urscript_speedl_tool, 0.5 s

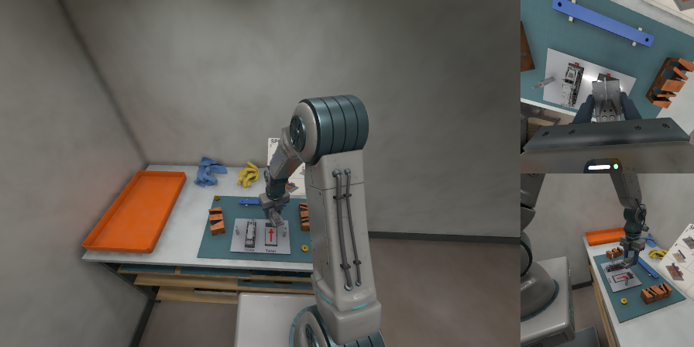R 54 665 464, 0 100 1, 93 0 36, 46. Base. Camera 1594, 0 69 73, 100 0 0

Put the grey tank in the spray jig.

speedl(in_tool([-0.045, -0.024, 0.123, 0.00, -0.01, 0.73]), a=5)
rq_move(173)
set_base([0.000, 0.000, 0.000])
